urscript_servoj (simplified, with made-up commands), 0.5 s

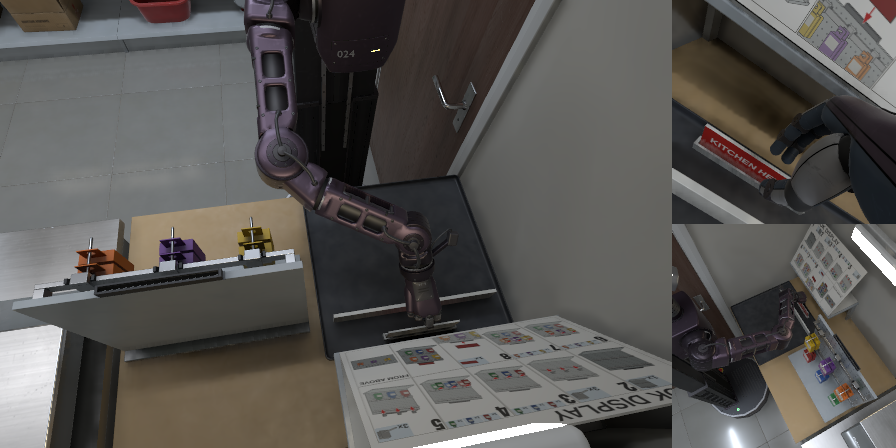R joints 70 11 -93 69 39 -55 80, 608 49 991, 1 17 -98, 100 -3 0, 22, tips 12 22 105, 20 56 105, 5 57 105, -8 34 56, -18 33 50. Torso joints 828. Base. Camera 770 -207 1768, -44 13 -89, 20 98 4
servoj([1.2168, 0.2003, -1.6173, 1.2106, 0.6731, -0.9638, 1.4009])
rq_move(186)
set_thumb([0.012, 0.022, 0.105])
set_index([0.020, 0.056, 0.105])
set_middle([0.005, 0.057, 0.105])
set_ring([-0.008, 0.034, 0.056])
set_little([-0.018, 0.033, 0.050])
set_torso([0.828])
set_base([0.000, 0.000, 0.0000])

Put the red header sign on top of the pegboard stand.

servoj([1.1833, 0.1527, -1.6176, 1.0761, 0.6743, -0.8856, 1.3532])
set_thumb([0.013, 0.022, 0.104])
set_index([0.020, 0.056, 0.106])
set_ring([-0.009, 0.034, 0.056])
set_base([0.000, 0.000, -0.0001])
